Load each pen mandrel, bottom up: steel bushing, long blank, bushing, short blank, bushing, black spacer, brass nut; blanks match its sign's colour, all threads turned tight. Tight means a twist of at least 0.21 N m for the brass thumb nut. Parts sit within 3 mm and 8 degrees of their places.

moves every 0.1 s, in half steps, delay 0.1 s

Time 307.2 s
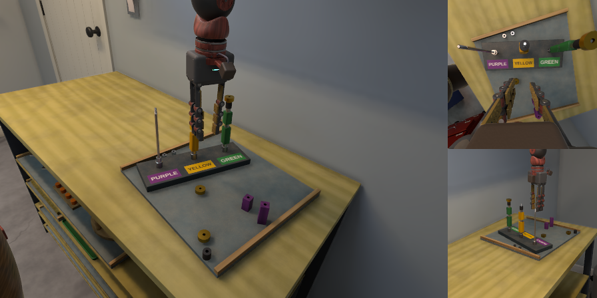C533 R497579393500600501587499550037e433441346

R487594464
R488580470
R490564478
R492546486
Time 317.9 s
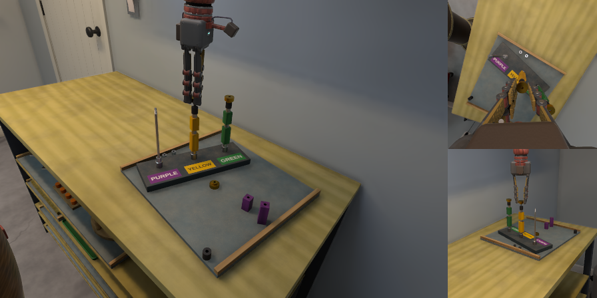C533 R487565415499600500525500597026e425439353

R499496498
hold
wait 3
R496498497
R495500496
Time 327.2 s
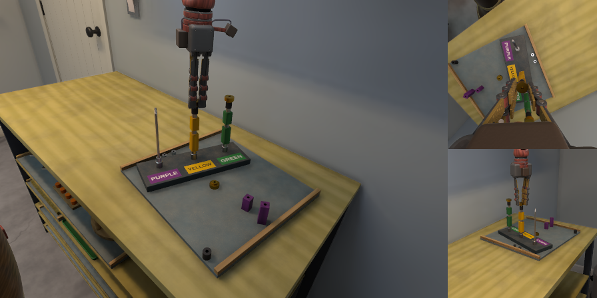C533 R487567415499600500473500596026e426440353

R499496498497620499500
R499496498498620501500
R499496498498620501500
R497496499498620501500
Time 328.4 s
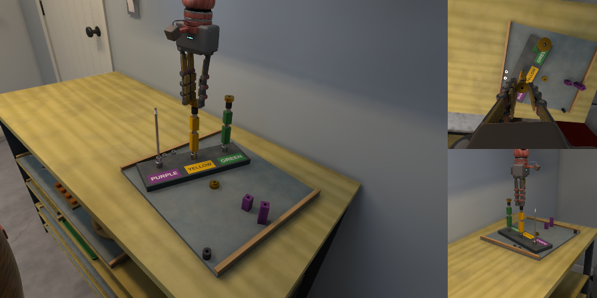C533 R487567415499600499579501439026e426440353

R500496500499620498500
R500496500500620500500
R500496500499620498500
R500496500499620498500
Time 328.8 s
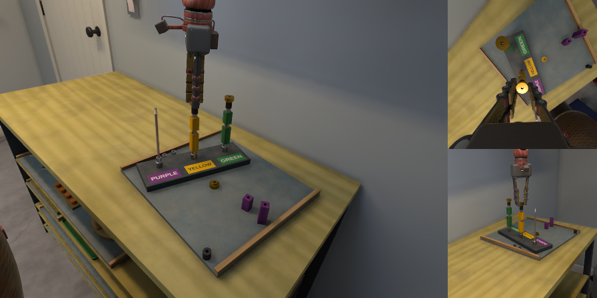C533 R487567415499600499507500400026e426440353

R500496500499620498500
R500496500499620498500
R500496500499618498500
R500496500500618500500
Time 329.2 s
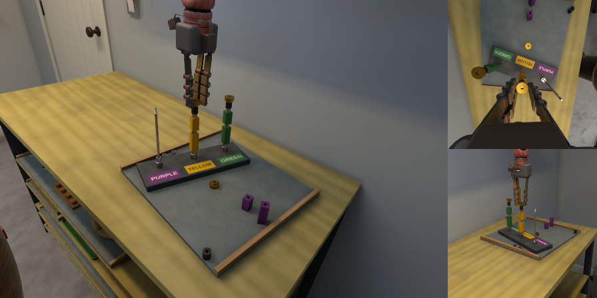C533 R487567415499600500430499428026e426440353

R500496500500620500500
R500496500500620500500
R499496498497620499500
R499496498497612499510
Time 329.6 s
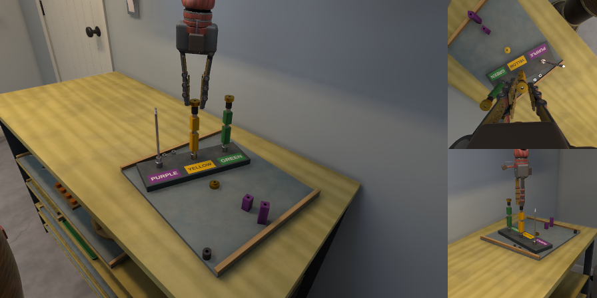C533 R487567415499600500400499503026e426440353

R499496498499578498507
R499496498500530500500
R499496498500466500500
R499496498502414499500
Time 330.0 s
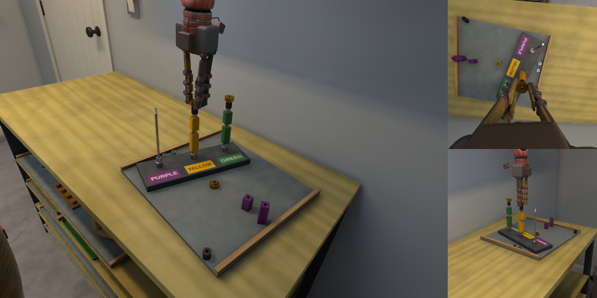C533 R487567415499600500416499555026e426440353

R498496497502386499500
R496496497503380501500
R497496499501380502500
R499498498500380500500
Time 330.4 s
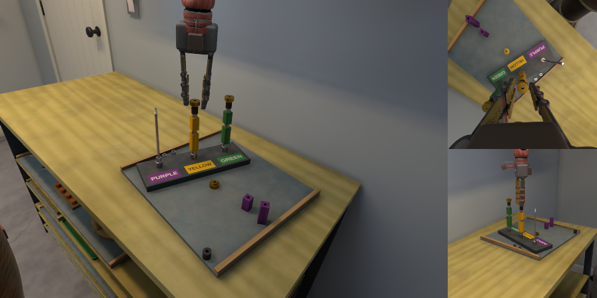C533 R487567415499600500401499489033e426440353

R499498498502380499500
R498498497503380501500
R498496497503382501500
R499496498502382499500
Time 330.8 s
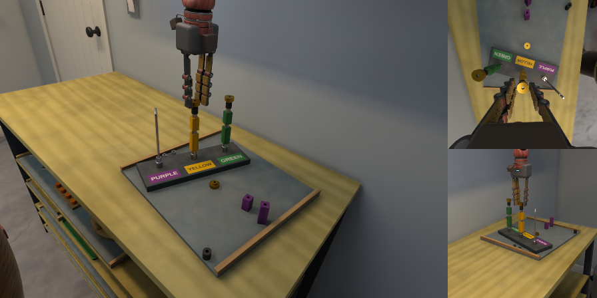C533 R487567415499600500442499419033e426440353

R497496499502380499500
R497496499500380500500
R497496499500380500500
R499498498502380499500
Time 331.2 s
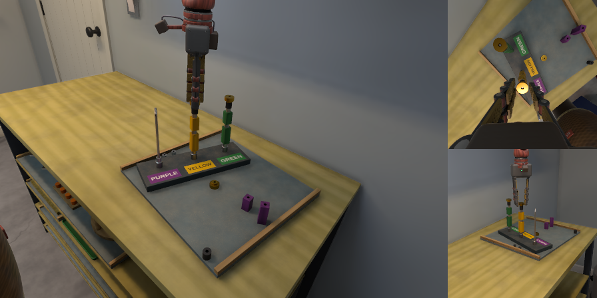C533 R487567415499600500521500402033e426440353

R499498498503380501500
R498496497501382502500
R499496498500382500500
R497496499502380499500
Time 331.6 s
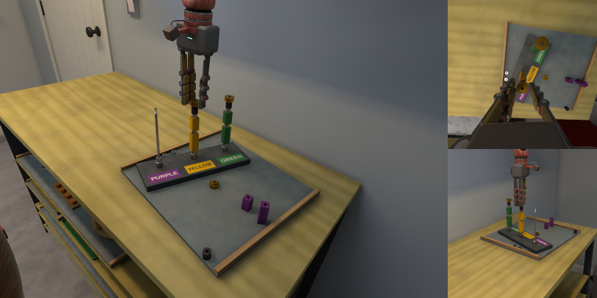C533 R487567415499600500587501450033e426440353

R497496499502380499500
R497496499502380499500
R498498497502380499500
R499498498503380501500
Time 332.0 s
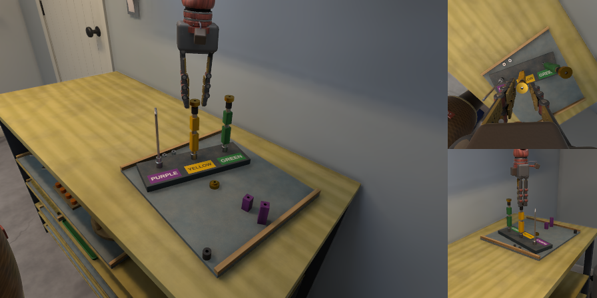C533 R487567415500600500595501531033e426440353

R499496498501382502500
R497496499500382500500
R497496499502380499500
R496496497502380499500
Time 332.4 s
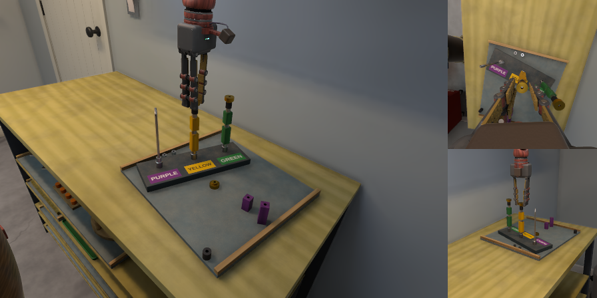C533 R487567415499600499541501591033e426441353

R498496497503380501500
R499498498503388501490
R499498498500422500500
R499498498500462500500
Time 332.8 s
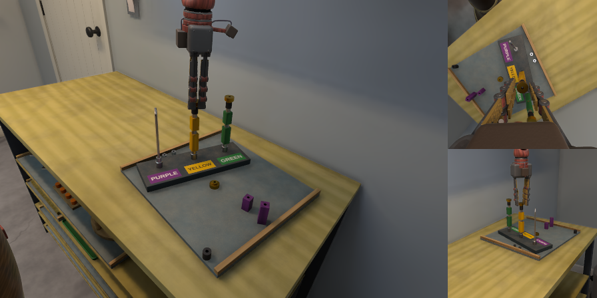C533 R487567415499600500460499592033e426440353

R497496499
hold
hold
hold
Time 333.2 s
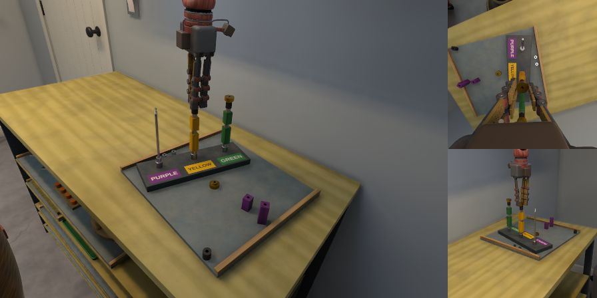C533 R487567415499600500445500584026e426441353

hold
hold
R498496497499546498500
R498496497499592498500
R497496499499618498500
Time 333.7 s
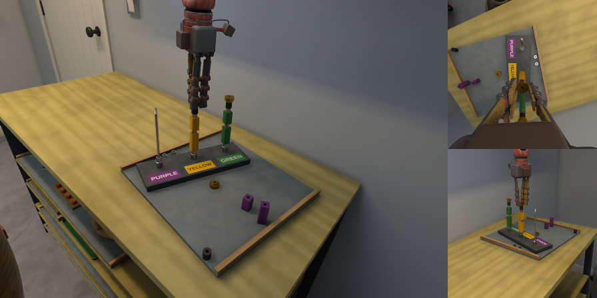C533 R487567415499600500454500589026e426440353

R497496499498618501500
R497496499498620501500
R497496499498620501500
R497496499498620501500
